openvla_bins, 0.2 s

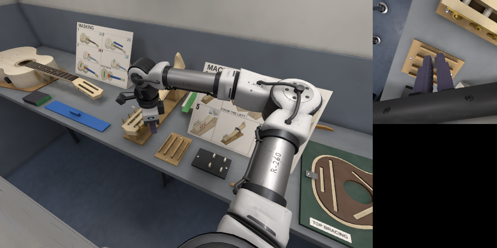R -119 17 628, -1 70 71, -22 -70 68, 7. Camera 1417, 0 -71 -71

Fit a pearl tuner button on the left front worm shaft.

90 107 132 127 165 166 1
